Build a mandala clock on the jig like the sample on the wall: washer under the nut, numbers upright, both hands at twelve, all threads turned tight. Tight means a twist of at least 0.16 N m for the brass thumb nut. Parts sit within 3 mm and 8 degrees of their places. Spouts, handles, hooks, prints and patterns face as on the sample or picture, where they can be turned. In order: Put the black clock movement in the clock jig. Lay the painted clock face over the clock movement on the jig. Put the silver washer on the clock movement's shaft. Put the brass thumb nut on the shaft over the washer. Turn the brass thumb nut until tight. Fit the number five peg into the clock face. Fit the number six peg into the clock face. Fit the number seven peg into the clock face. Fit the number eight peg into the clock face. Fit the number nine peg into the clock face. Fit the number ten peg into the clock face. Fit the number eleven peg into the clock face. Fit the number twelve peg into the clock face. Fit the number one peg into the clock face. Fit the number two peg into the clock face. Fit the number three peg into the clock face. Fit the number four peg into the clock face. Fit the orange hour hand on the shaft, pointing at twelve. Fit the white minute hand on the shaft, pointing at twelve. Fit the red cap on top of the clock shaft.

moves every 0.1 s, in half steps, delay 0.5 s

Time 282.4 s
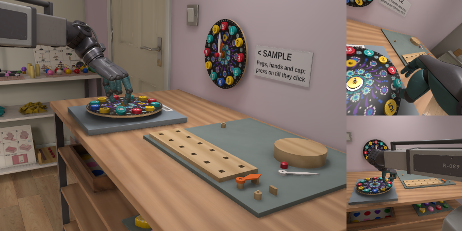C516 R459562525510599509592495461038t515521622i524575623m506574623r492532578l482532570e419512508

R509498493512466503500
R506500496506484502500
R504500500502494501500
hold
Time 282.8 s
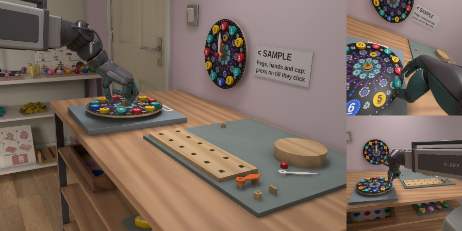C516 R460562523495597524599502513039t515521622i524574623m506574623r492532578l482532570e423511485

hold
hold
hold
hold
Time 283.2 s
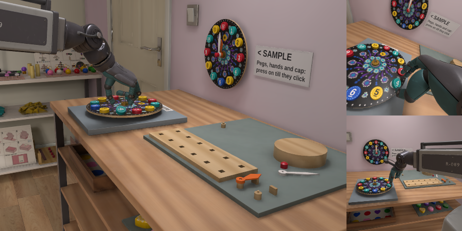C516 R461562523488595528594502534039t515521622i524574623m506574623r492532578l482532570e429511475

R503506499
R500510500
R498518504
R500524506
R500524506
R500522504
R500518504
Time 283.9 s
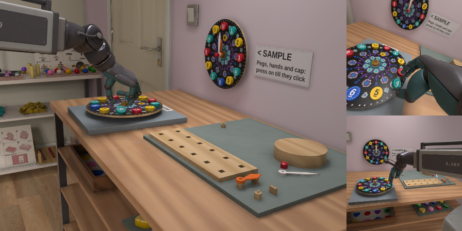C516 R461562523488595528594502534039t515521622i524574623m506574623r492532578l482532570e429512475

R501510503
R502504501
hold
Rt500504500i500498500m500497500
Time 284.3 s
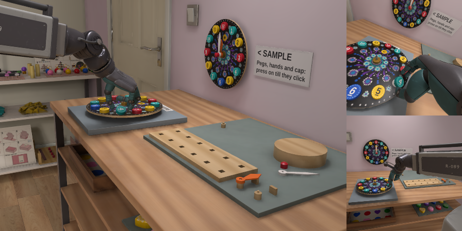C516 R460566524488595528594502534039t515521622i524574623m506574623r492532578l482532570e429515476

Rt500506500i500495500m500493500
Ri500492500m500490500
Rt500505500i500492500m500495500
Rt500499500i500497500m500496500
